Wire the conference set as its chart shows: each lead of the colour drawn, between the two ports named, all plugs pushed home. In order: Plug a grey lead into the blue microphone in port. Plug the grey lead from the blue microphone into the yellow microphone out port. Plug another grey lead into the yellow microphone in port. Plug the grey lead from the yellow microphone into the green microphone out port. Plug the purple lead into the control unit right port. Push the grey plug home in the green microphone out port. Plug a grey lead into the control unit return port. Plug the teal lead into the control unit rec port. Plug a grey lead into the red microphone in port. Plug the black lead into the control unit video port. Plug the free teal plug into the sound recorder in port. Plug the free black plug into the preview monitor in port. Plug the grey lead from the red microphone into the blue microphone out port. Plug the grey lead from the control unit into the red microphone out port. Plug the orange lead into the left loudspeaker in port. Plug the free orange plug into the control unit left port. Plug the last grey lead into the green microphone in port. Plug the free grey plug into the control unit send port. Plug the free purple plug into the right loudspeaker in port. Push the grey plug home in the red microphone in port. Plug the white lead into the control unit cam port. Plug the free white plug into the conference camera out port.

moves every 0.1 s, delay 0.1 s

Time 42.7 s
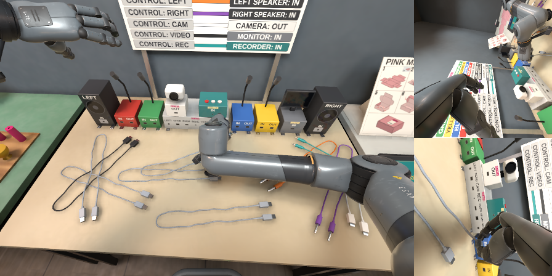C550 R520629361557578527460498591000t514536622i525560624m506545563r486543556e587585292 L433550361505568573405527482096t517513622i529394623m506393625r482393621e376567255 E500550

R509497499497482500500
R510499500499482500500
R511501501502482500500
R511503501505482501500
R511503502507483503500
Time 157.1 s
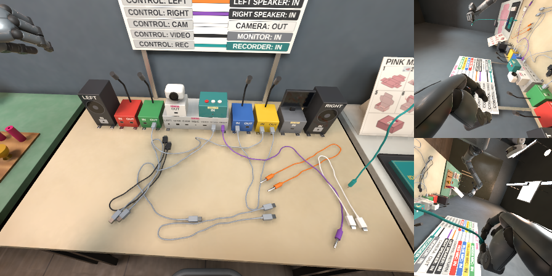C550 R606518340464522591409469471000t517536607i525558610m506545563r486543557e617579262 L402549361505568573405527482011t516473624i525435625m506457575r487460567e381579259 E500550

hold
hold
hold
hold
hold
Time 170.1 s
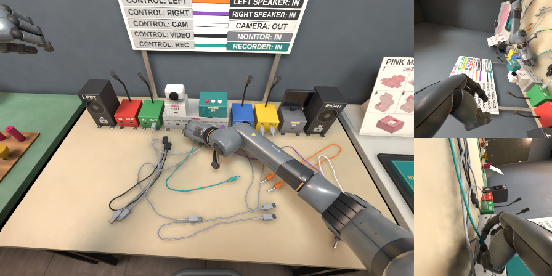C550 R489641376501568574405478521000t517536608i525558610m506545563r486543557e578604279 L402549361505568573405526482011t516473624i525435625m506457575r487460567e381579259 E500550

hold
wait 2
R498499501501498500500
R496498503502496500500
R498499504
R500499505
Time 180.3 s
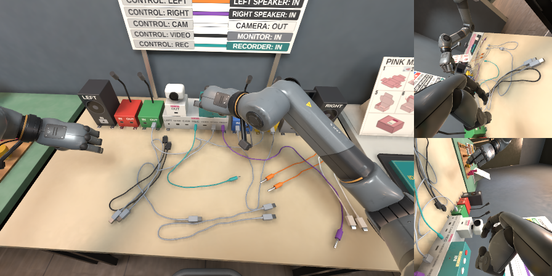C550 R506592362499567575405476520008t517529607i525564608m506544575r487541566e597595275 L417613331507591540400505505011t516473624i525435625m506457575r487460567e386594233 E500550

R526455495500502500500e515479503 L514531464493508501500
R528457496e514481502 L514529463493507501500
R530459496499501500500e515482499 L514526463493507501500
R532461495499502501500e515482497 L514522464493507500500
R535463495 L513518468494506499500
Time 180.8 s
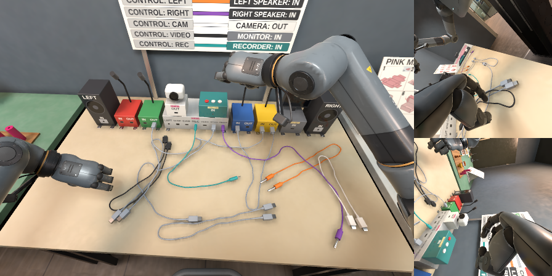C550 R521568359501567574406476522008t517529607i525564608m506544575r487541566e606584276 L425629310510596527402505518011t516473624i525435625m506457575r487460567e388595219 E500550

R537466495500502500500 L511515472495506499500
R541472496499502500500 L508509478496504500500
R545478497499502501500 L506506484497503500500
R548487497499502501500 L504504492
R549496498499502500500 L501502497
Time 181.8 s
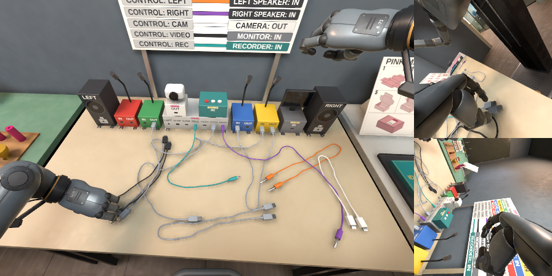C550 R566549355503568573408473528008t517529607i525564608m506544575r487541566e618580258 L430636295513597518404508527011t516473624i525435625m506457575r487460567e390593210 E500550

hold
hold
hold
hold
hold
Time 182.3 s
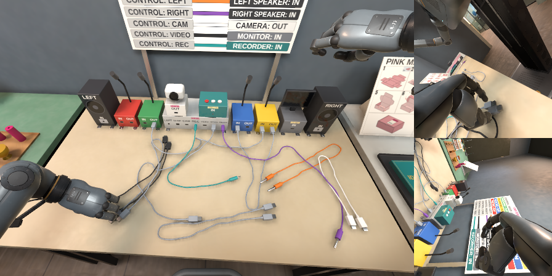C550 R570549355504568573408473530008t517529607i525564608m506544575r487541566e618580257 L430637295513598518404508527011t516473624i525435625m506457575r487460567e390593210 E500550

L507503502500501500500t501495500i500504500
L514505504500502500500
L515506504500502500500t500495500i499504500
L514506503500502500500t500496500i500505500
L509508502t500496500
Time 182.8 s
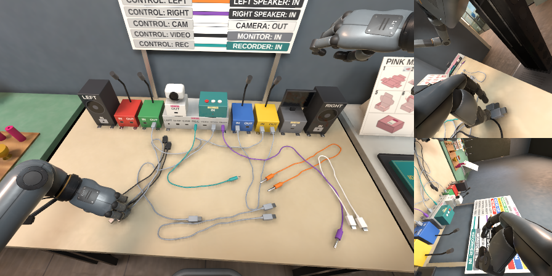C550 R570549355504568573408474530008t517529607i525564608m506544575r487541566e618580257 L436639296513598517405508530004t517468624i525439625m506457575r487460567e390594213 E500550

L504509501t500496500i499505500
L502508500t500496500i500505500
L501505500t500496500i500505500
L504505497t501496500i500506500
L507505495t501496500
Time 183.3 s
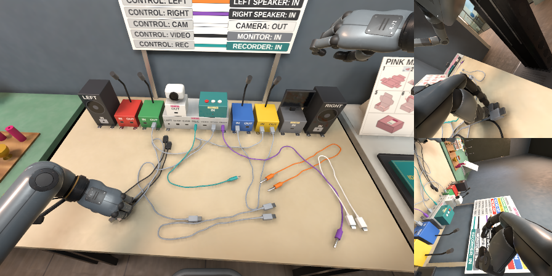C550 R570549355504568573408473530008t517529607i525564608m506544575r487541566e618580257 L438642297513598518405507530000t516462624i524446625m506457575r487460567e390595215 E500550

L508502493t501498499
L509502492t502492498i500505498m500500499r500500499
L509503492t502489496i499508496m500500497r500500497
L508502493t502487496i499509496
L506502495t503487496m500500497r500500497
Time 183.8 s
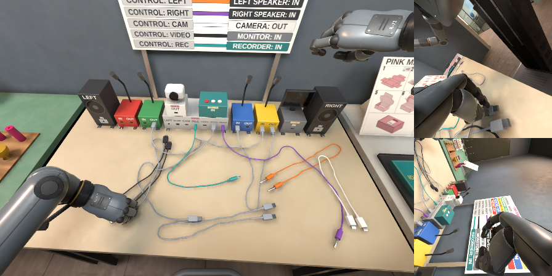C550 R570549355504568573408473530008t517529607i525564608m506544575r487541566e618580257 L442642293513597518405507530000t515462624i524452624m506456573r487460565e391595212 E500550

L502501498t503488496i499508497m500500497r500500498
L497495499500500499500t503493498i500502499m500500499r500500499
L491488500501499499500t502504499i501490501m500500502r500500502
L481487501502497498500t502513500i502484501m500500504r500500504
L473491502503496497500t501513501i501483501m500500504
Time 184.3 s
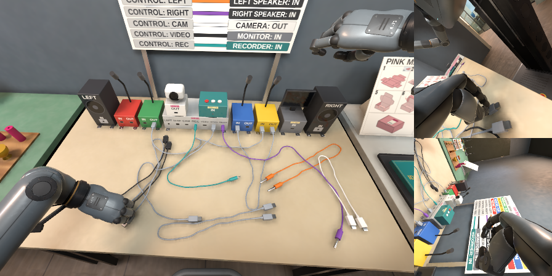C550 R570549355504568573408473530008t517529607i525564608m506544575r487541566e618580257 L440639293514597519405508529000t516462623i524447625m506457572r487460564e391595210 E500550

L475494502503496498500i501490500
L481496501503497499500
R500500500 L490498501502498499500
L496499501
hold
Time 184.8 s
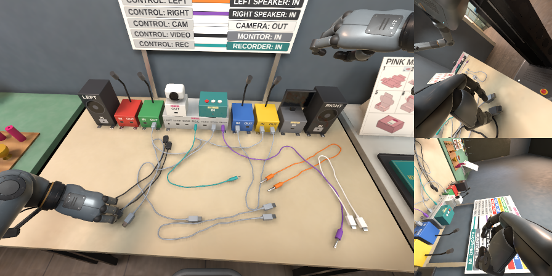C550 R570549355504568573408473530008t517529607i525564608m506544575r487541566e618580257 L430636294516596524403511524012t516473624i525434625m506457575r487460566e392593205 E500550

hold
hold
L502506502498500502500
L503512504496499503500
L503514505496499502500
L503513504497500502500
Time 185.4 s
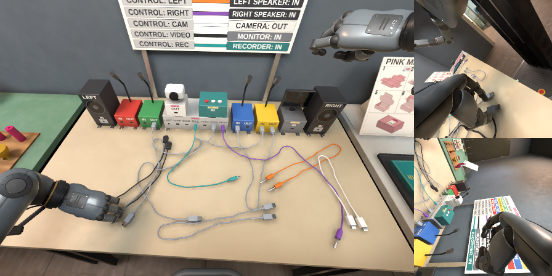C550 R570549355504568573408473530008t517529607i525564608m506544575r487541566e618580257 L430639295514597522403509523012t516474624i525434625m506457575r487460566e392593207 E500550

L502511501498500501500
L501509500
L500507500
L500504500
L500503500
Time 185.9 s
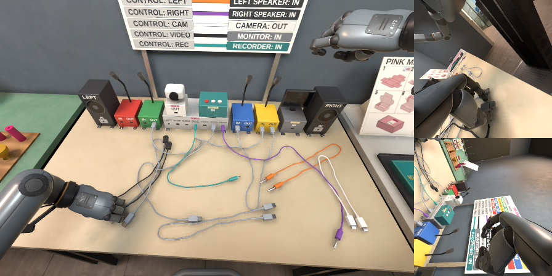C550 R570549355504568573408473530008t517529607i525564608m506544575r487541566e618580257 L431644296513597519403508523012t517473624i525434625m506457575r487460566e391594210 E500550

Lt500501500
Lt501496500i500502500
Lt501494500i500504500
Li499504500
Lt500494500i499505500
Lt501494500i500505500
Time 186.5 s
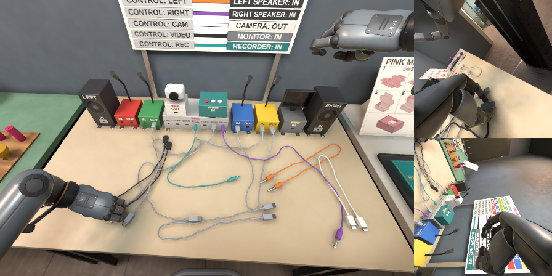C550 R570549355504568573408473530008t517529607i525564608m506544575r487541566e618580257 L431645296512597519403507523007t516470624i525437625m506457575r487460566e391594210 E500550

Lt501494500i500505500
Lt502494498i500505498
Lt502484494i499514494m500500498r500500498
Lt504474489i498522489m500500497r500500497
Lt505472488i498524488m500500497
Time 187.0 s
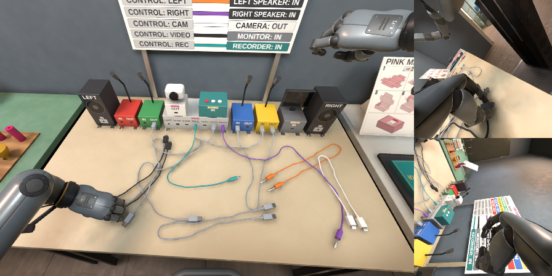C550 R570549355504568573408473530008t517529607i525564608m506544575r487541566e618580257 L431645296512597519403508523001t515466623i525441624m506457574r487460565e391594210 E500550

Lt506474489i498524488m500500497r500500497
Lt507475490m500500497r500500497
Lm500500497
Lm500500497r500500497
hold
Lt508475490m500500497r500499497
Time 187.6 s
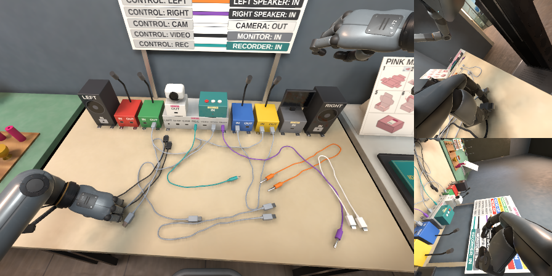C550 R570549355504568573408473530008t517529607i525564608m506544575r487541566e618580257 L431645296512597519403508523000t513465623i525442624m506456568r487460560e391595210 E500550

L500499500
L500490500m500500497r500499498
L500479500500501500500t508478491i498522490m500499498r500499498
L497469501500504500500t508485495i499515494m500499498
L494465503500507500500t507489497i499511496r500499499
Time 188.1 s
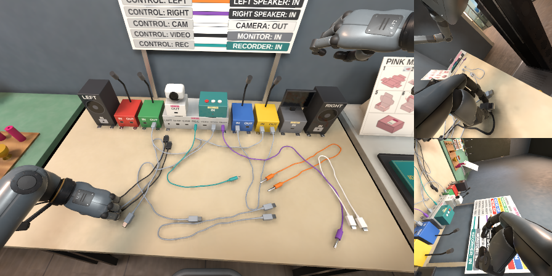C550 R570549355504568573408473530008t517529607i525564608m506544575r487541566e618580257 L431639296513597518403508524000t514465623i525441624m506456564r487458557e391594210 E500550

L487476509500512500500t507487496i499513495
L481490515500516500500t505484495i499515494
L478501517500518500500t504485496i499514495
L478506518500519500500t503487496i499513495e487489535
L477507518500519500500t504484495i499516494e483478536
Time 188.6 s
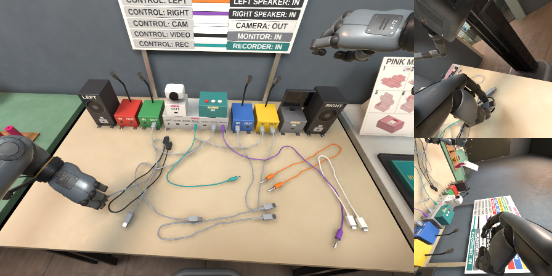C550 R570549355504568573408474530008t517529607i525564608m506544575r487541566e618580257 L423631302517597515413508549002t517466623i525440625m506455564r486457556e385591223 E500550

L476506519500518500500t504481493i499518492e483473537
L475505520500518500500t504479492i498521491e486473538
L474504522500518501500t504476491i498523489e491476539
L472502524500518501500t505474489i498525487e496479540
L470501524500518500500e501484539
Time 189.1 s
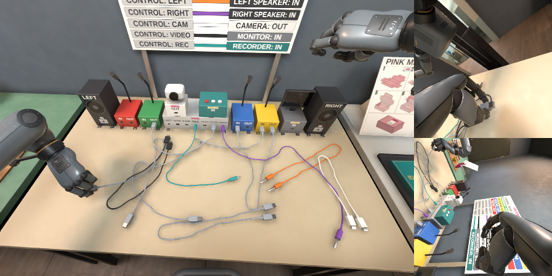C550 R570550355504568573408474530008t517529607i525564608m506544575r487541566e618580257 L409635313521597507435508576001t515465623i525441624m506455564r486457556e377578244 E500550

L465503521501517500500t507475490i498525488e502483535
L461508516501514500500e502482530
L458512508501508501500e501484521
L460514501e501492511
L464514497
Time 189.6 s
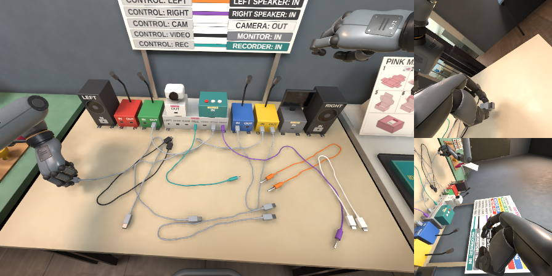C550 R570550355504568573408474530008t517529607i525564608m506544575r487541566e618580257 L388639321523597502455508589000t514465623i525441624m506455564r486457556e378569261 E500550

L471513496
L477511496
L483508498
L488505499t508478491i498522489
L493502499500500500500t508485495i499515494m500499499
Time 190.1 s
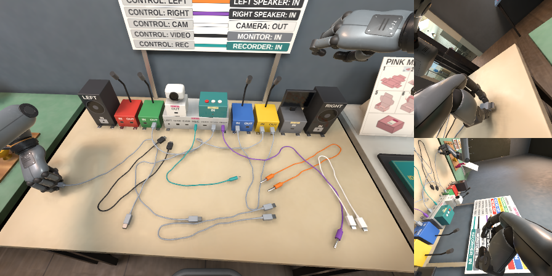C550 R570550355504568573408474530008t517529607i525564608m506544575r487541566e618580257 L374644320522597503455508589000t514465623i525441624m506455564r486457556e380571264 E500550

Lt507489497i499511496
hold
hold
L500501500t503487496
Lt502488496
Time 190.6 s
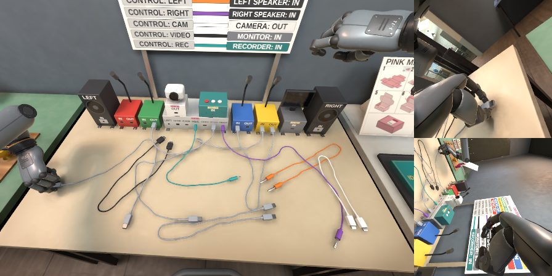C550 R570550355504568573408473530008t517529607i525564608m506544575r487541566e618580257 L373645320522597502455508589003t518467624i525440625m506454563r486457556e380571265 E500550

Lt501494498i500505498
Lt500501500i500499500
hold
Lt500502500i500499500
Lt500502500i500498500
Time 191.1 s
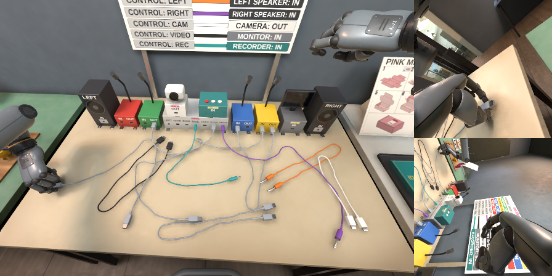C550 R570550355504568573408473530008t517529607i525564608m506544575r487541566e618580257 L373645320522597502455508589006t518468624i525439625m506454563r486457556e380571265 E500550

Lt500503500i500497500
Lt500507500i501493500m500501505r500501504
Lt500506500i501495500m500502507r500503506
Lm500500507r500502508
Lm500500506
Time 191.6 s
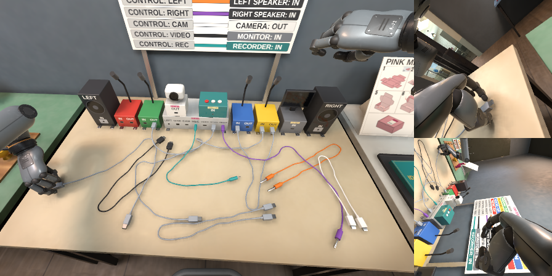C550 R570550355504568573408473530008t517529607i525564608m506544575r487541566e618580257 L373645320522597502455508589015t517475624i525432625m506456568r487460561e380571265 E500550

L500493500m500500505r500500504
L500484500t499498500m500501504r500500503e495487498
L500479501501496501500t500496500i500502500
L501478504504490503500t500492499i499506499m500500499r500500499
L502483506505486505500t500498500i500502500m500500501r500499500
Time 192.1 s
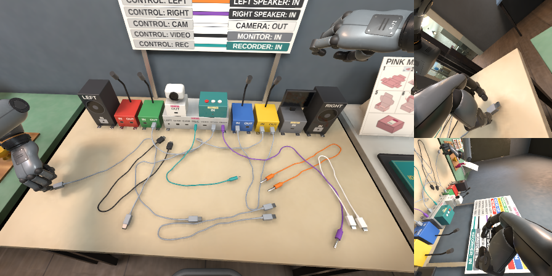C550 R570550355504568573408473530008t517529607i525564608m506544575r487541566e618580257 L373638320521598505451506587012t517473624i525433625m506456574r487460567e378567263 E500550

L502489507505484505500t500502500i500499500m500500501r500500501
L502494507505483505500r500500501
L502496507505483506500
L502497508505483506500
L503497508504484506500
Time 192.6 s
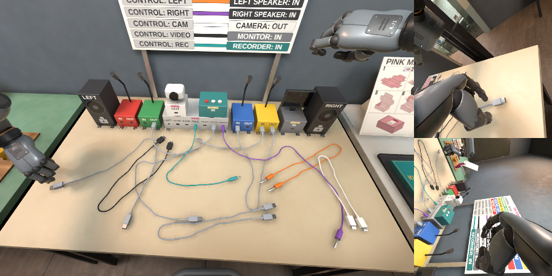C550 R570550355504568573408474530008t517529607i525564608m506544575r487541566e618580257 L374634325506598519427491568013t517474623i525433625m506456575r487460567e374559255 E500550

L503497508504483506500
L502497508503483506500
L502497509503483506500
L502498510503483506500
L502498509502482505500
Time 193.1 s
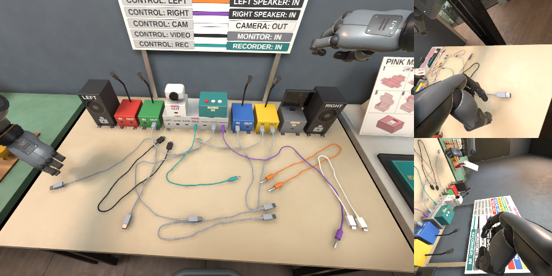C550 R570549355504568573408473530008t517529607i525564608m506544575r487541566e618580257 L374632330487596524411478541013t517474623i525433625m506456575r487460567e373554250 E500550

L502497509502482505500e499488497
L502497509501482505500
L502498509501482505500
L502499508501483504500
L502498508501483504500
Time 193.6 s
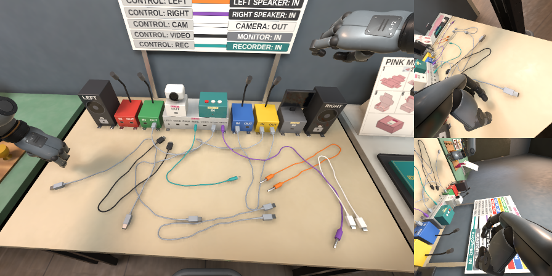C550 R570550355504568573408474530008t517529607i525564608m506544575r487541566e618580257 L375631335470594519406468508013t517474623i525433625m506456575r487460567e372550249 E500550

L501498508502482503500
L501498508502481503500
L501499506501481502500
L501499506502482502500
L500499505502482502500
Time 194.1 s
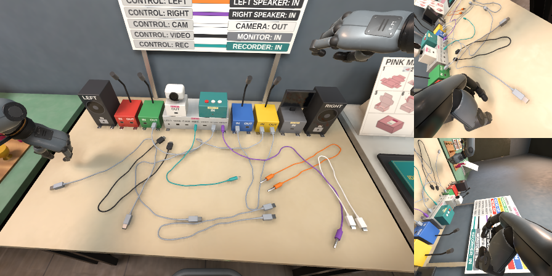C550 R570550355504568573408473530008t517529607i525564608m506544575r487541566e618580257 L375630339460591509410464475013t517474623i525433625m506456575r487460567e372548248 E500550

L500499503503482501500
L500500502503482500500
L501500502504482500500
L500500501505482501500
L500500500505482501500
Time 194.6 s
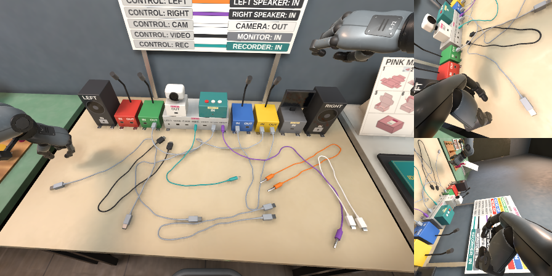C550 R570550355504568573408474530008t517529607i525564608m506544575r487541566e618580257 L376630340457590500425465444013t517474623i525433625m506456575r487460567e372546247 E500550

L499500499506482500500
L499501497507482500500
L499502496507482501500
L499502495507483502500
L499502495508483502500
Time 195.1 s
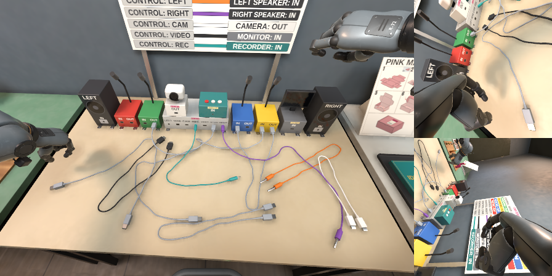C550 R570550355504568573408473530008t517529607i525564608m506544575r487541566e618580257 L375630339457590496449472419013t517474623i525433625m506456575r487460567e373540244 E500550

L499502494509483502500
L500503493510484503500
L500503492510484503500
L500503491510484503500
L500503491510484504500
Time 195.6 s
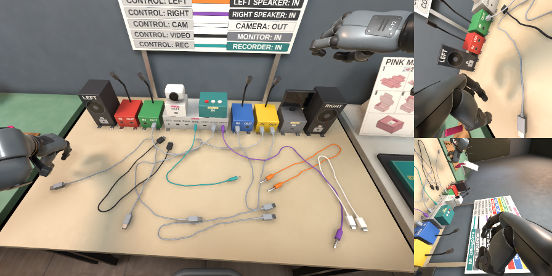C550 R570550355504568573408473530008t517529607i525564608m506544575r487541566e618580257 L375632334454589497477485404013t517474623i525433625m506456575r487460567e373535241 E500550

L501503491510484505500
L502503490510485506500
L501504489509485507500e497521496
L501505489508485507500
L501504490508485508500
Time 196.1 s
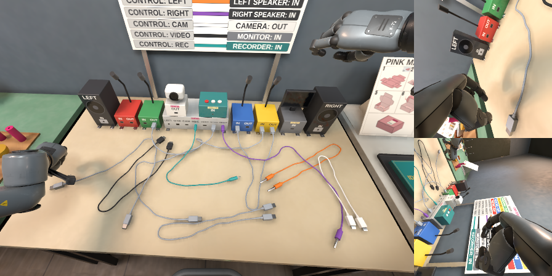C550 R570550355504568573408473530008t517529607i525564608m506544575r487541566e618580257 L376634329446584498507502400013t517474624i525433625m506456575r487460567e372540238 E500550

L501504490507485509500
L502505490506486509500
L502506490506486510500
L502505490506486510500
L502505491505486510500
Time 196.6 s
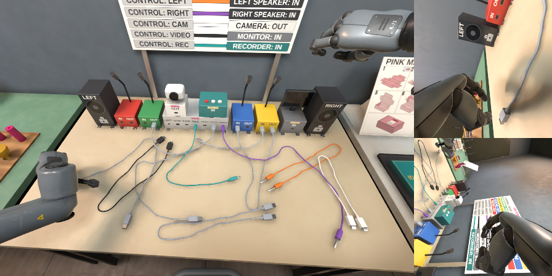C550 R570549355504568573408474530008t517529607i525564608m506544575r487541566e618580257 L376636323433574493532519407013t517474624i525433625m506456575r487460567e372561236 E500550

L502504494503490508500
L502502497501495504500
L500500499
hold
L500500500500500501500
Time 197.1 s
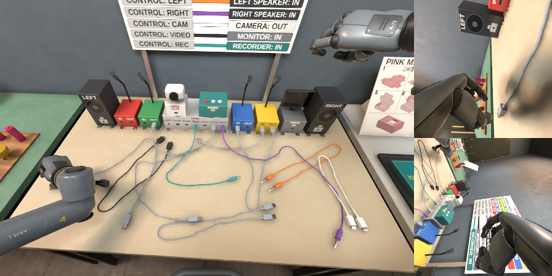C550 R570550355504568573408474530008t517529607i525564608m506544575r487541566e618580257 L376636321428568487541526413013t517474624i525433625m506456575r487460567e375572238 E500550

L500500500
hold
hold
L500506500500493500500
L500513500500487499500
L501516500500488499500
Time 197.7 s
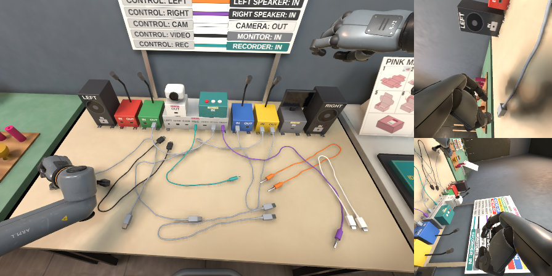C550 R570549355504568573408473530008t517529607i525564608m506544575r487541566e618580257 L376637321428568485544527414013t517474624i525433625m506456575r487460567e376575239 E500550

L501515500500491500500
L500512500500494500500
L500509500
L500507500
L500505500
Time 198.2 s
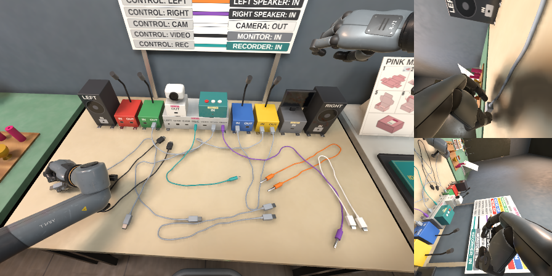C550 R570550355504568573408474530008t517529607i525564608m506544575r487541566e618580257 L376645321432568474557527422013t517474623i525433625m506456575r487460567e380585242 E500550

hold
hold
Lt503498500i500501500
Lt502496500i499504500
hold
Li499504500
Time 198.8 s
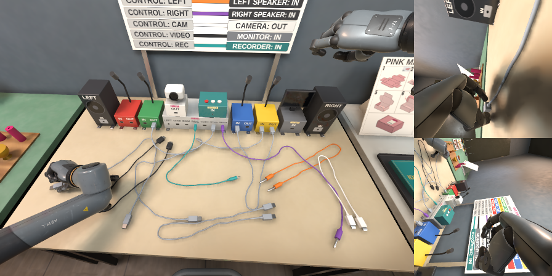C550 R570550355504568573408473530008t517529607i525564608m506544575r487541566e618580257 L376645321432568474557527422010t515472623i525435625m506456575r487460567e380585243 E500550

Lt502497500i499504500
Lt502497501i499504500
L499502500i499504500
Lt502501500i500501500
Lt503491497i499510496m500500498r500500498
